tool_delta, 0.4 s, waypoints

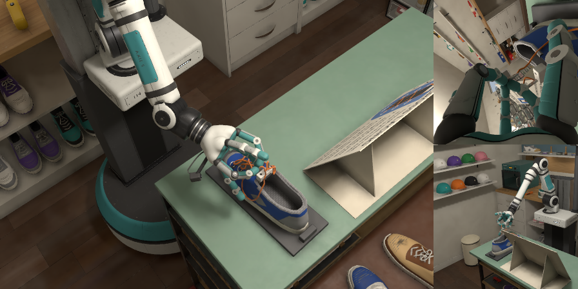R 22 923 581, 82 28 -51, 50 10 86, 3, tips 0 -9 133, 99 -32 140, 7 8 134, -6 7 134, -100 -32 139. Base. Camera 1114, -7 81 58, 100 8 0

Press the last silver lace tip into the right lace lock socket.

R509515503491489494497t500503498i500500500m497497497r503497498l500500500 B500500500
